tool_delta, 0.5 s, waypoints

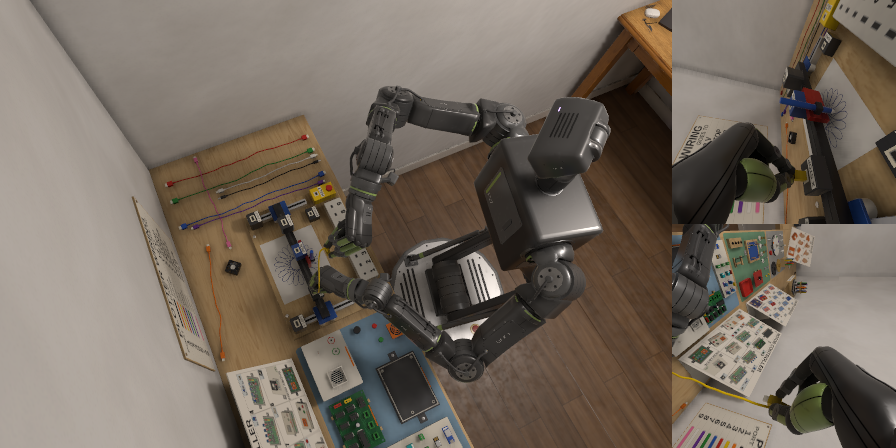R 22 959 336, -70 64 -32, 42 0 -91, 1, tips 16 34 125, 16 56 127, 7 44 66, -10 42 58, -21 41 53. L -20 1314 339, -57 79 -22, 58 20 -79, 0, tips 14 -44 124, 20 -52 126, 7 -45 63, -10 -43 56, -22 -42 51. Base. Camera 1424, 3 92 38, 100 -3 0

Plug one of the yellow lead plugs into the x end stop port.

R502497501500500500499t500509498i502490497m500500500r500500500l500500500 L503497493499501501510t502515501i494484499m499502512r500503509l501503508 B500500500
